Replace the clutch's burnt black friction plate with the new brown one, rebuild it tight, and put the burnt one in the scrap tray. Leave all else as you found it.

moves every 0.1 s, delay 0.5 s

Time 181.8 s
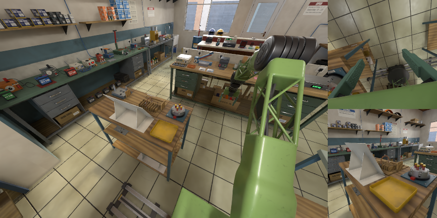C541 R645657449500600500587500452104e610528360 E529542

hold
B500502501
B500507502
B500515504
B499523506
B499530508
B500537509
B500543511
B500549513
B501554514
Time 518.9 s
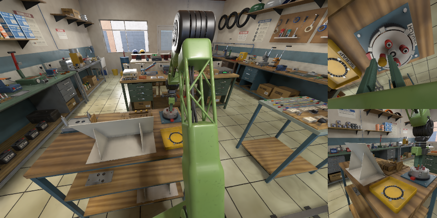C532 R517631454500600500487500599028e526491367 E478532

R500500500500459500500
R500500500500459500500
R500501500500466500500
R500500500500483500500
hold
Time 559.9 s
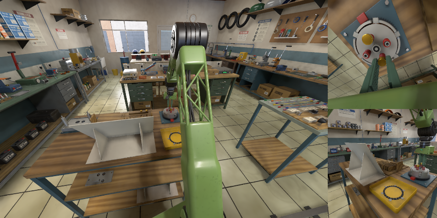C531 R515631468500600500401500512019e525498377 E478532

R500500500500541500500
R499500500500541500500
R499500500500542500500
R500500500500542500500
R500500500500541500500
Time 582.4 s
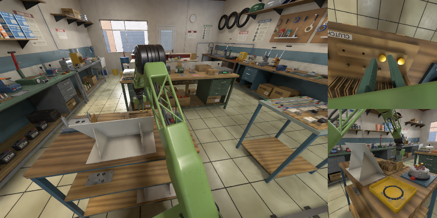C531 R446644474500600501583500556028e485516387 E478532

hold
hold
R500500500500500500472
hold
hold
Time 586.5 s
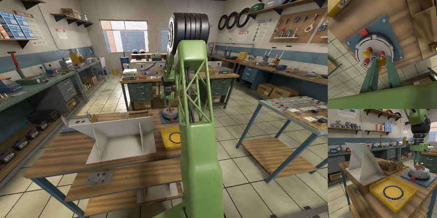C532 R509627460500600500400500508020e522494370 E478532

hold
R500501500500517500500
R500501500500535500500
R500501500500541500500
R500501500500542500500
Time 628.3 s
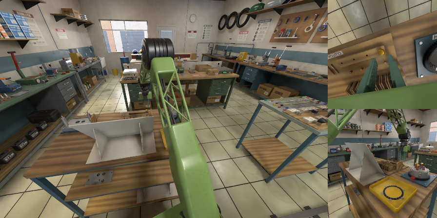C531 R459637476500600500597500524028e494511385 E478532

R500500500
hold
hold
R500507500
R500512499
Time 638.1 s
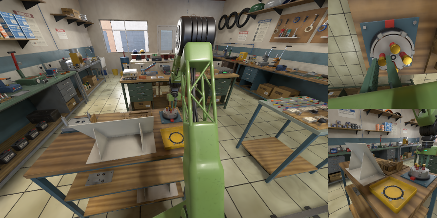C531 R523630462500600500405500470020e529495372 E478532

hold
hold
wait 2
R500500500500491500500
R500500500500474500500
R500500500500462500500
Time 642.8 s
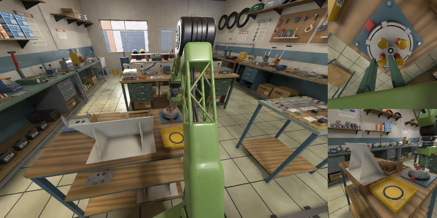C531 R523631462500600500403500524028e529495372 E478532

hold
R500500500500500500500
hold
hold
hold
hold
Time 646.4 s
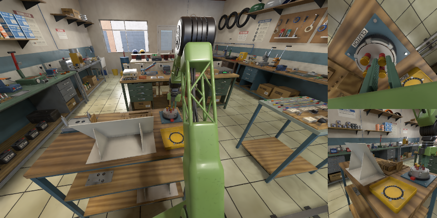C531 R523631462500600500586500449020e529495372 E478532

R500500500500541500500
R501500500500541500500
R501500500500541500500
R500500500500541500500
R500500500499541500500
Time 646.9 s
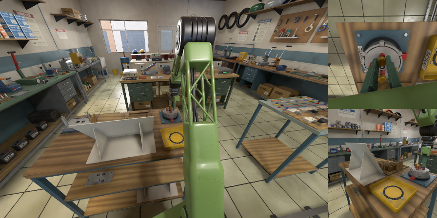C531 R523631462500600500525500403020e529495372 E478532

R500500499500541500500
R500500500500541500500
R500500500500541500500
R500500500500542500500
R500500500500532500500
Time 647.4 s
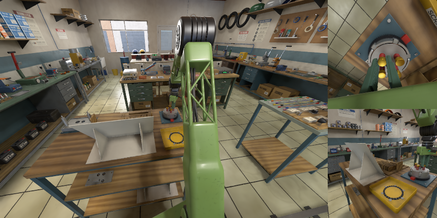C531 R523631462500600500451500413020e529495373 E478532

R500500500500515500500
R500500500500504500500
hold
hold
R500500500500500500510
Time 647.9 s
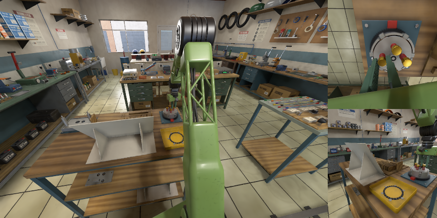C531 R523631462500600500405500468020e529495372 E478532

R500500500500500500508
hold
hold
R500500500500491500500
R500500500500474500500
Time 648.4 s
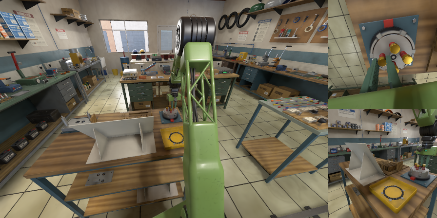C531 R523631462500600500404500471022e529495372 E478532

R500500500500462500500
R500500500500459500500
R500500500500459500500
R500500500500459500500
R500500500500459500500
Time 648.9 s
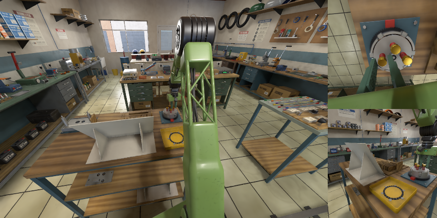C531 R523631462500600500411500455028e529495372 E478532

R500500500500459500500
R500500500500459500500
R500500500500459500500
R500500500500459500500
R500500500500459500500
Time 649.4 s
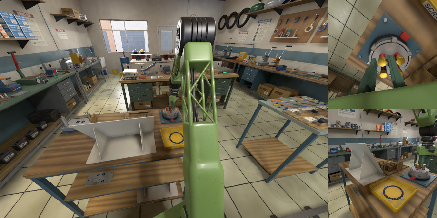C531 R523631462500600500468500405028e529495372 E478532

R500500500500459500500
R500500500500459500500
R500500500500459500500
R500500500500459500500
R500500500500459500500
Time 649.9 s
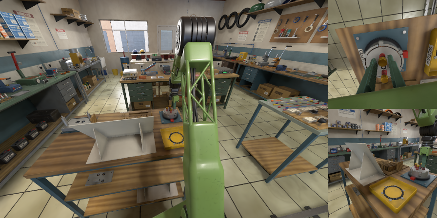C531 R523631462500600501543501410028e529495372 E478532

R500500500500458499500
R500500500500458499500
R500500500500459500500
R500500500500459500500
R500500500500459500500
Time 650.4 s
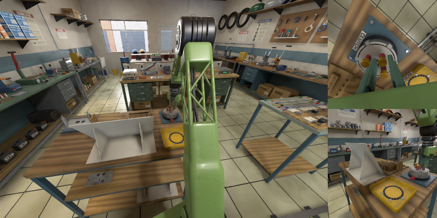C531 R523631462499600500594501466028e529495372 E478532

R500500500500459500500
R500500500500459500500
R500500500500459500500
R500500500500459500500
R500500500500459500500
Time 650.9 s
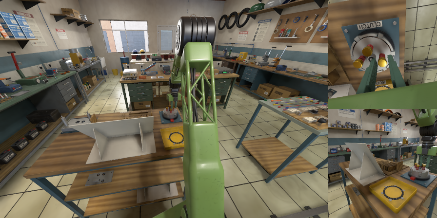C531 R523631462500600500591500542028e529495372 E478532

R500500500500459500500
R500500500500459500500
R500500500500459499500
R500500500500459499500
R500500500500459500500
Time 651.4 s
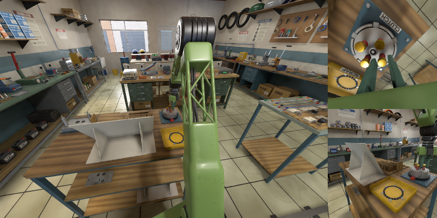C531 R523631462500600500535500594028e529495372 E478532

R500500500500459500500
R500500500500459500500
R500500500500459500500
R500500500500459500500
R500499500500459500500
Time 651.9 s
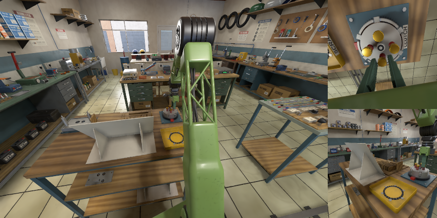C531 R523631462500600500459500591028e529495373 E478532

R500500500500461500500
R500500500500476500500
R500500500500492500500
hold
hold
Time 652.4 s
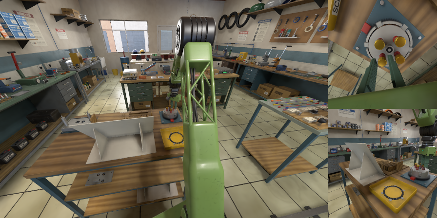C531 R523631462500600500407500537028e529495372 E478532

R500500500500500500472
hold
hold
hold
R500500500500503501500
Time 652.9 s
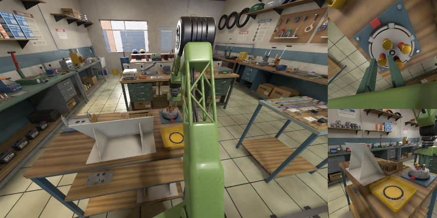C531 R523631462500600500401500516028e529495372 E478532

R500500500500517501500
R500500500500533500500
R500500500500540500500
R500500500500541500500
R500500500500541500500
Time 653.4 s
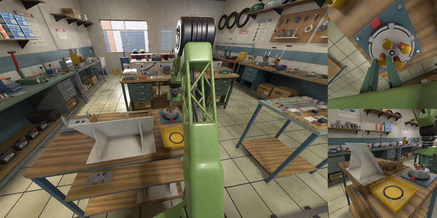C531 R523631462500600500402500517020e529495372 E478532

R500500500500541500500
R500500500500541500500
R500500500500542500500
R500500500500542500500
R500500500500541500500
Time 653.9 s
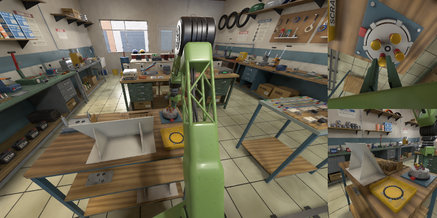C531 R523631462500600500436500577020e529495372 E478532

R500500500500541500500
R500500500500541500500
R500500500500541500500
R500500501500541500500
R500500501500541500500
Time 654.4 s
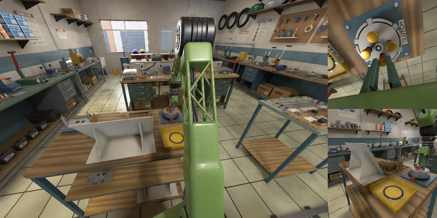C531 R523631462500600500509500600020e529495373 E478532

R500500500501541500500
R500500500501541500500
R500500500500541500500
R500500500500541500500
R500500500500541500500
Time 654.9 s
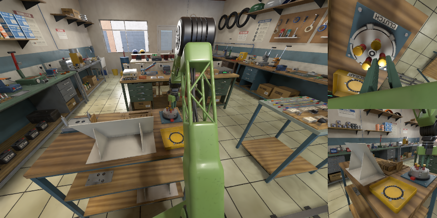C531 R523631462500600500576500565020e529495373 E478532

R500500500500541500500
R500500500500542500500
R500500500500542500500
R500500500500541500500
R500500500500541500500
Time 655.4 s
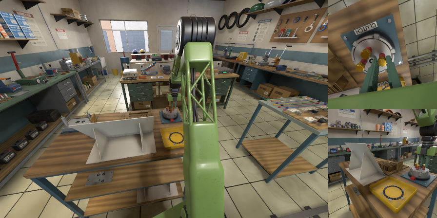C531 R523631462500600500600500493020e529495372 E478532

R500500500500541500500
R500500500500541500500
R500500500500541500500
R500500500500541500500
R500500500500541500500
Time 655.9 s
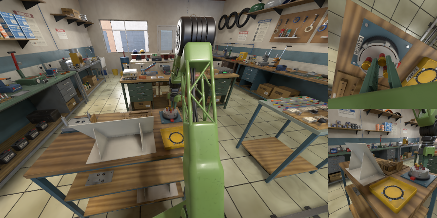C531 R523631462500600500566500425020e529495372 E478532

R500500500500541500500
R500500500500542500500
R500500500500542500500
R500500500500541500500
R500500500500541500500
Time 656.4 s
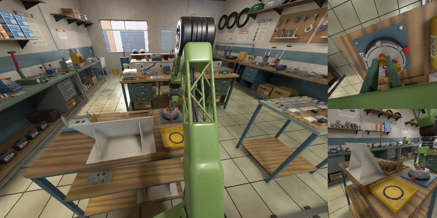C531 R523631462500600500495500400020e529495372 E478532

R500500500500541500500
R500500500500541501500
R500500500500532501500
R500500500500515500500
R500500499500504500500
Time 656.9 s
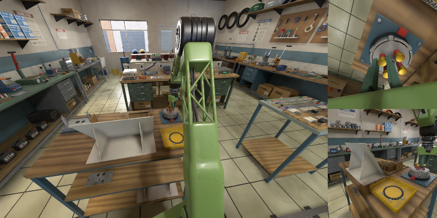C531 R523631462500600500426500433020e529495373 E478532

hold
R500500500
R500500500500499500510
R500500500500500500508
R500500500500500500500
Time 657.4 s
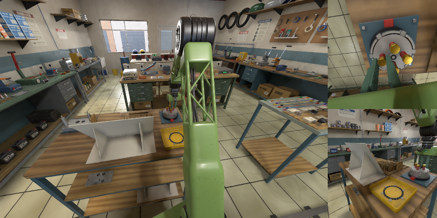C532 R523631462500600500404500471020e529495372 E478532

hold
R500500500500492500500
R500500500500476500500
R500500500500464500500
R500500500500459500500
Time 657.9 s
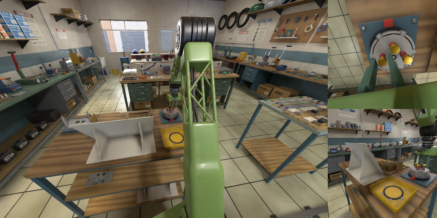C532 R523631462500600500404500471028e529495372 E478532

R500500500500459500500
R500500500500459500500
R500500500500459500500
R500500500500459500500
R500500500500459500500
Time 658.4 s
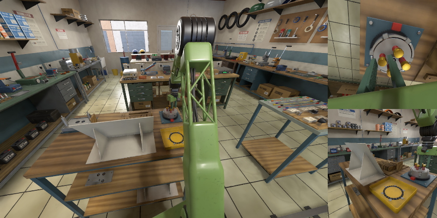C531 R523631462500600500428500431028e529495373 E478532

R500500500500458500500
R500500500500458500500
R500500500500459500500
R500500500500459500500
R500500500500459500500
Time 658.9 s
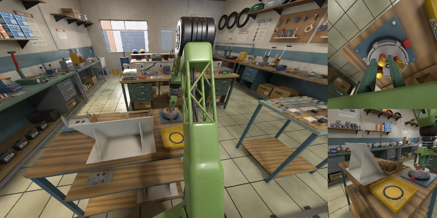C531 R523631462500600500497500400028e529495373 E478532

R500500500500459500500
R500500500500459500500
R500500500500459500500
R500500500500459500500
R500500500500459500500
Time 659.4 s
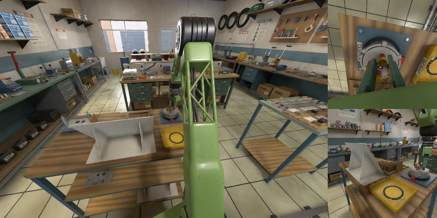C531 R523631462500600500568500427028e529495373 E478532

R500500500500459500500
R500500500500459500500
R500500500500459500500
R500500500500459500500
R500500500500459500500
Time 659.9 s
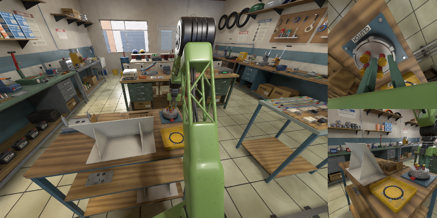C531 R523631462500600500600500495028e529495373 E478532

R500500500500459500500
R500500500500459500500
R500500500501459500500
R500500500501459500500
R500500500500459500500
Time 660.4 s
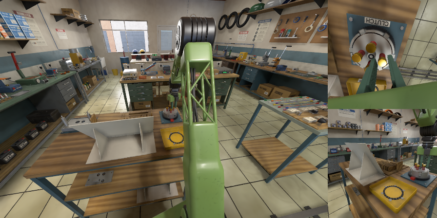C531 R523631462500600500575500567028e529495373 E478532

R500500500500459500500
R500500500500459500500
R500499500500458500500
R500500500500458500500
R500500500500459500500
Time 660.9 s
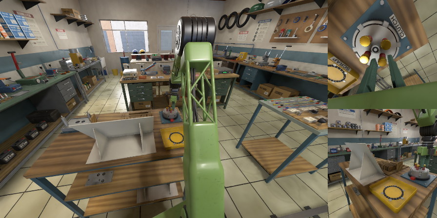C531 R523631462500600500507500600028e529495373 E478532

R500500500500459500500
R500500500500459500500
R500500500501459500500
R500500500501461500500
R500500500500475500500
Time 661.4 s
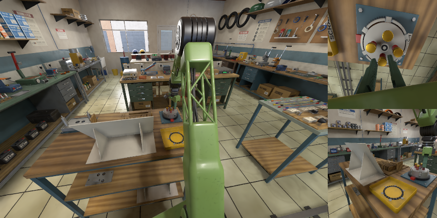C531 R523631462500600500434500575028e529495373 E478532

R500500500500491500500
hold
R500500500500500500500
R500500500500500500472
hold
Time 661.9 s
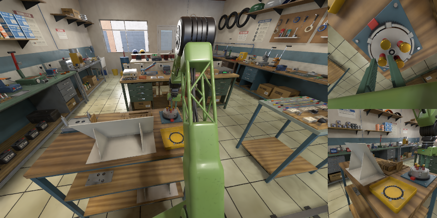C531 R523631462500600500402500517028e529495373 E478532

hold
hold
R500500500500502500500
R500500500500516500500
R500500500500532500500
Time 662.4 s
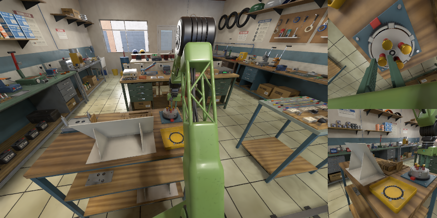C531 R523631462500600500401500516020e529495372 E478532

R500500500500539500500
R500500500500541500500
R500500500500541500500
R500500500500541500500
R500500500500541500500
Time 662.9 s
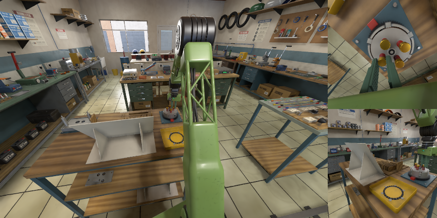C531 R523631462500600500408500539020e529495373 E478532

R500500500500541500500
R500500500500541500500
R500500500500541500500
R500500500500541500500
R500500500500541500500
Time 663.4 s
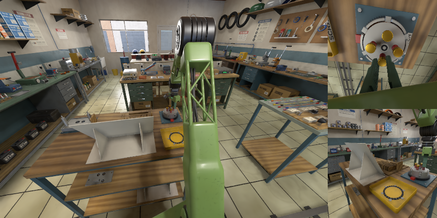C531 R523631462500600500461500592020e529495373 E478532

R500500500500541500500
R500500500500542500500
R500500500500542500500
R500500500500541500500
R500500500500541500500
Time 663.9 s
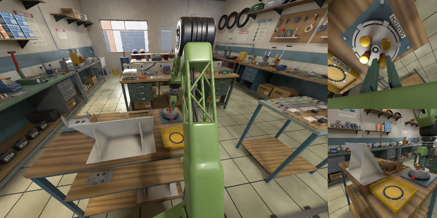C531 R523631462500600500537500593020e529495373 E478532

R500500500500541500500
R500500501500541500500
R500500501500541500500
R500500500500541500500
R500500500501541500500
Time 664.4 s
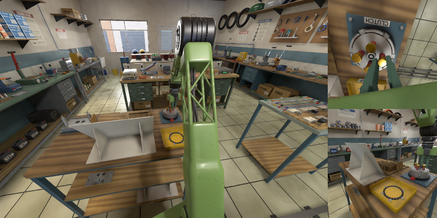C531 R523631462500600500592500540020e529495373 E478532

R500500500500541500500
R500500500500541500500
R500500500500542500500
R500500500500542500500
R500500500500541500500
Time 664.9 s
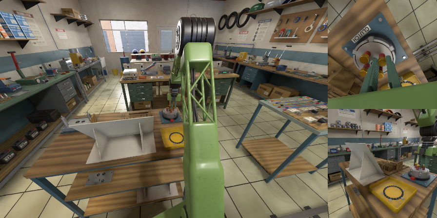C531 R523631462500600500593500464020e529495373 E478532

R500500500500541500500
R500500500500541500500
R500500500500541500500
R500500500500541500500
R500500500500541500500
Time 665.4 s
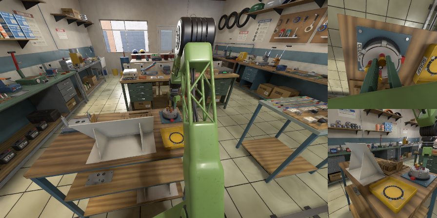C531 R523631462500600500541500409020e529495373 E478532

R500500500500541500500
R500500500500541500500
R500500500500541500500
R500500500500541500500
R500500500500542500500
